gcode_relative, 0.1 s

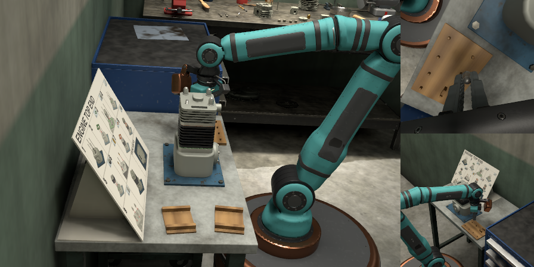R 384 -74 75, 0 0 -100, 74 68 0, 12. Camera 665 1305 728, -17 -88 -45, -98 15 9

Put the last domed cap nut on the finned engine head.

G91 G1 X2.6 Y4.9 Z18.5 A-0.1 B0.0 C10.4 S0.1
